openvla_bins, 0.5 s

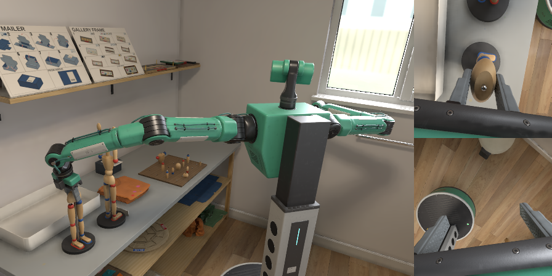R 674 3 1998, -6 94 34, 95 -5 30, 110. L -543 239 1273, 6 83 55, 87 23 -44, 35. Base. Camera 927, 6 -94 -34

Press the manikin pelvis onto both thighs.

128 128 128 128 128 128 255 127 136 132 128 128 128 60 128 128 128
